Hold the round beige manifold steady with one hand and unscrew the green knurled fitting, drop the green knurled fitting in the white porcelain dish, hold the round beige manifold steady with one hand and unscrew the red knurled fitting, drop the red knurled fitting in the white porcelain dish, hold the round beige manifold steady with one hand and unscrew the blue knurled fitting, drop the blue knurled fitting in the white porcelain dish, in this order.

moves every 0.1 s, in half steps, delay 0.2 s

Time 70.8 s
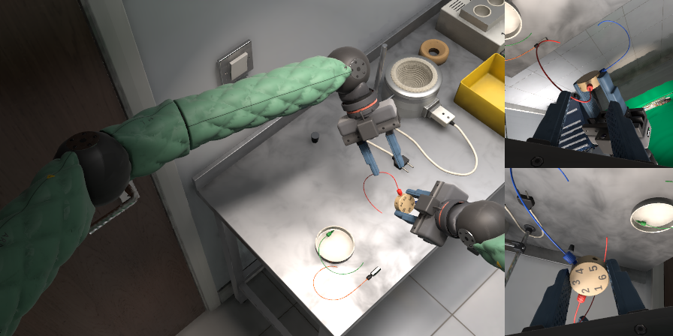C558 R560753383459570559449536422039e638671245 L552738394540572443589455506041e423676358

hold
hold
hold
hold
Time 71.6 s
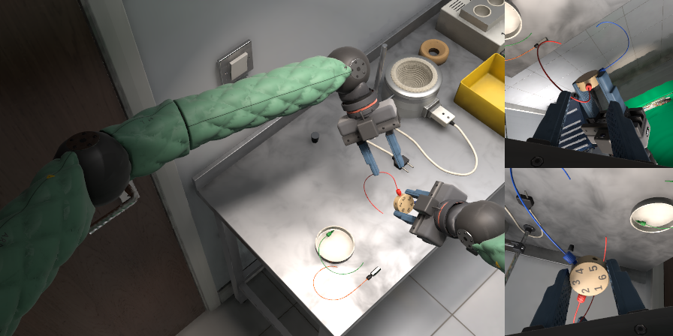C558 R560754383459570559449536422039e638672245 L552738394540572443589455506041e423676358

hold
hold
hold
hold
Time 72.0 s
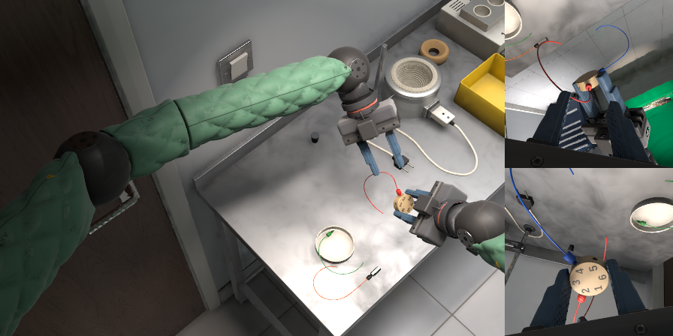C558 R560754383459570559449536422039e638672245 L552738394540572443589455506041e423676358

hold
hold
hold
hold
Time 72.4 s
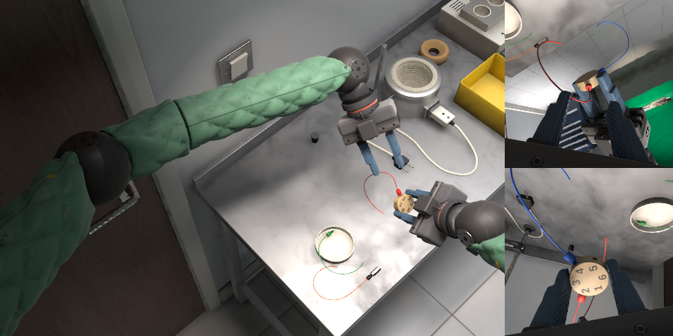C558 R560754383459570559449536422039e638672245 L552738394540572443589455506041e423676358

hold
hold
L500500492497496503480
L503506487493488508500
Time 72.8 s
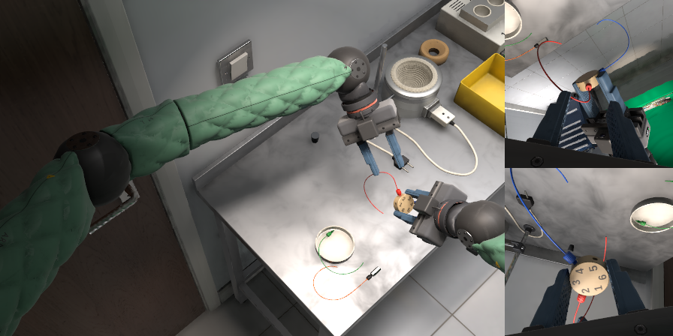C558 R560754383459570559449536422039e638672245 L552738394540572443589455506041e423676358

R498496498 L510518479487480515500
L513524475484474520500
L516528470484474520500
L515526472485476517497e541512483
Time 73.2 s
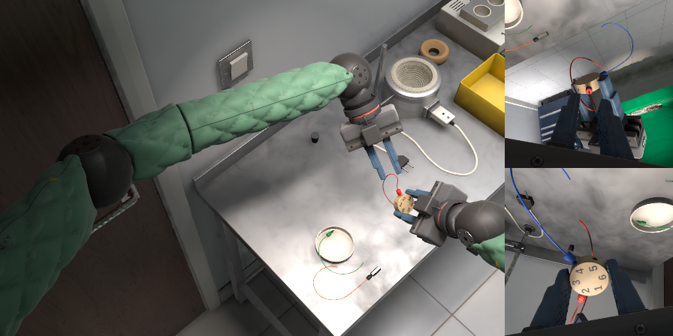C558 R560754383459570558449536422039e638672245 L554742391540571442591465521021e425678357

L511524475490484512500e542510485
L506518482
L503510487
L502506489503506495500
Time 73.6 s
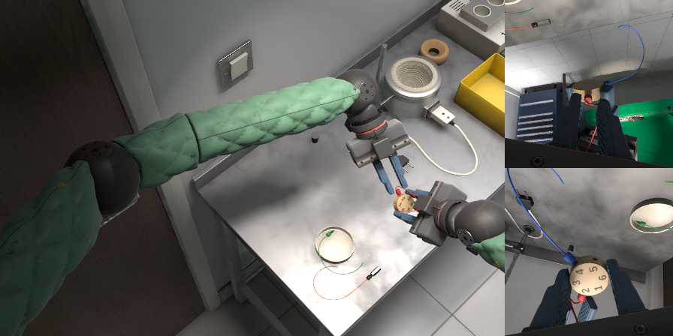C558 R560754383459570558449535422039e638672245 L557747387541570442591476534018e426680356

L500502492519532473500
L498502492536560449497
L498500492546578437500e535516482
L500500492547582435500e537510482
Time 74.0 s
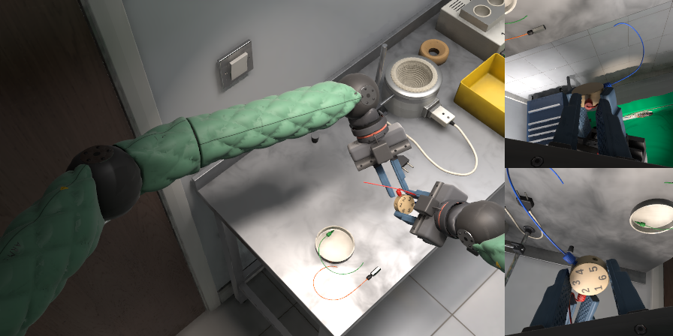C558 R560754383460570558449535422039e638672245 L557748387541570442589457511017e426683355

L501498494547582435500e539512481
L498500492547580435500
L498500492549582432500
L498500492549582432500e536510486
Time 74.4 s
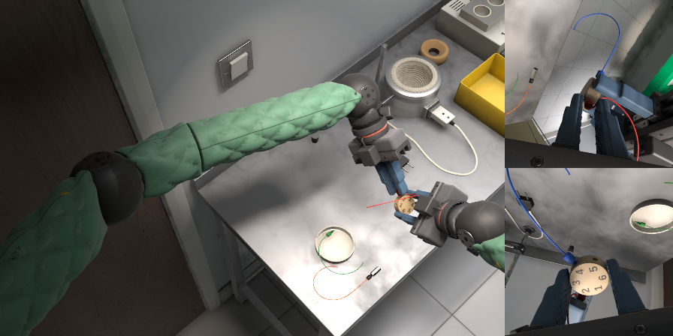C558 R560754383459570558449535422039e638672245 L557748386541570442549429449015e427685353

L499498494549582432500
L499498494547580435500
L499500494549582434500
L499500494549582434500e535506484
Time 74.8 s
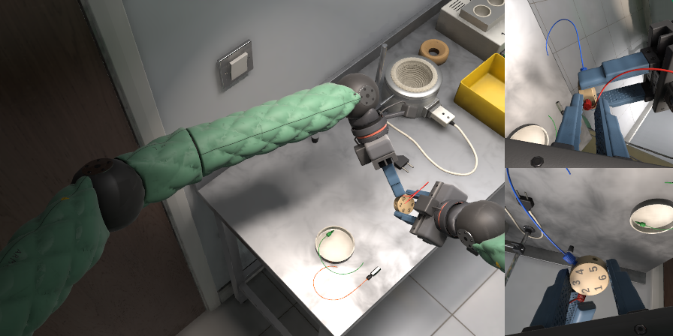C558 R560754383460570558449535422039e638672245 L557748386541570441477446419015e427688352

L499500494549580434500
L499500494549580432500
L499500494549582432500e534504487
L499500494547580435500
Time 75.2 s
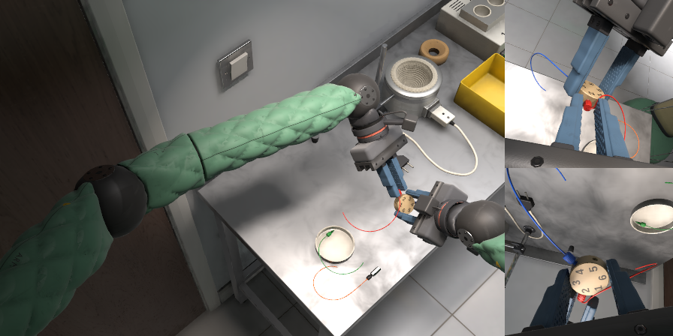C558 R560754383460571558449535422039e638672245 L557748386541570442420497440015e427691351

L499498496549580434500
L501500494549580432500
L501498494549582432500e532500489
L499498494544576437485
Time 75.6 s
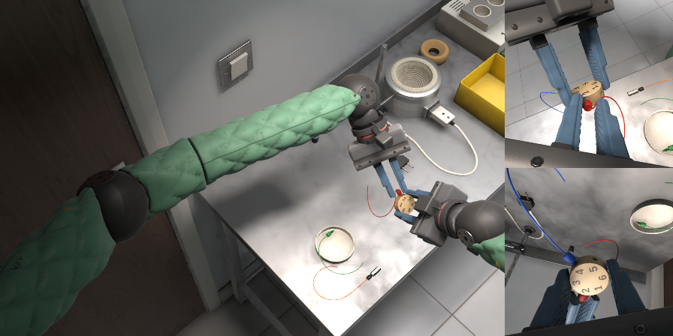C558 R560754383460571558449535422039e638672245 L557748386541570442413549499015e428693349

L499498496528548459500
L499498494512520481500
L501498494
L501498494498496502500
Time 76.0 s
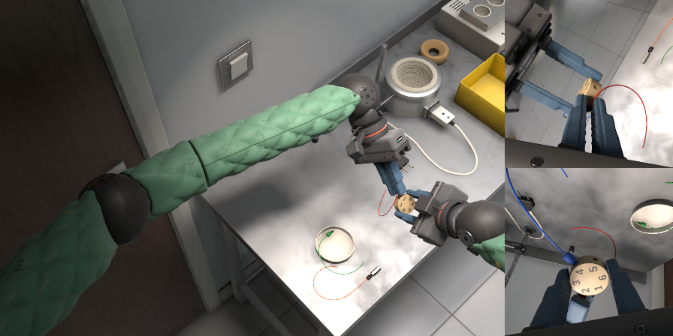C558 R560754383460570559449536422039e638672245 L557748386541570441438568539008e428693349

L501498494483468526500
L501498496464440551500e532482495
L499500496454424563500
L499500496453420565500
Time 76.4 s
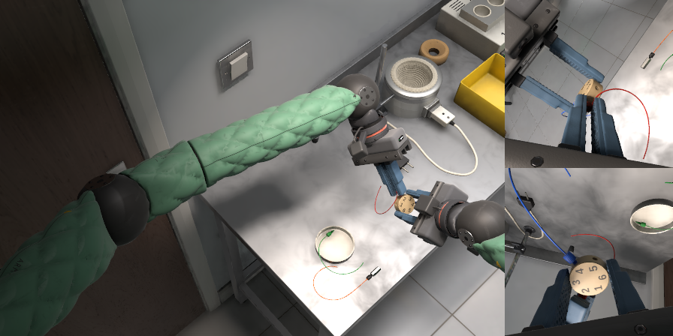C558 R560754383460571558449535422039e638672245 L557748386541570441421559516008e428693349

L497500497453418567500
L497498497453420567500e530482498
L497498497453420567500e529470504
L497500497453420567500
